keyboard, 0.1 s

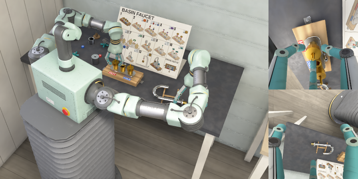R 309 1098 1059, 0 100 0, -80 0 60, 142, tips 0 -82 147, 71 41 147, -71 41 147. L -72 1272 1512, 0 100 0, 17 0 98, 47, tips 0 32 146, 27 -16 146, -28 -16 147. Base. Camera 2205, 2 71 71, 100 -3 0

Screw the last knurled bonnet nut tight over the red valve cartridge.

L> q12
